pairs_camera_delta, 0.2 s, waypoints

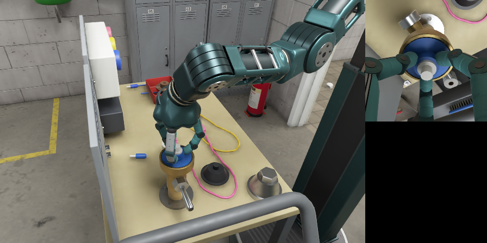R -14 67 615, -3 80 59, 71 43 -55, 27, tips 0 -21 151, 19 11 151, -19 11 151. Camera 583, 3 -80 -60

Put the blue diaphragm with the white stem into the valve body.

position x=+1 y=+13 z=+10 rotation rx=+0.4 ry=+0.0 rz=+0.0 grip=-15 thumb thumb_x=+0 thumb_y=+20 thumb_z=-10 index index_x=-25 index_y=-15 index_z=-16 middle middle_x=+25 middle_y=-15 middle_z=-16
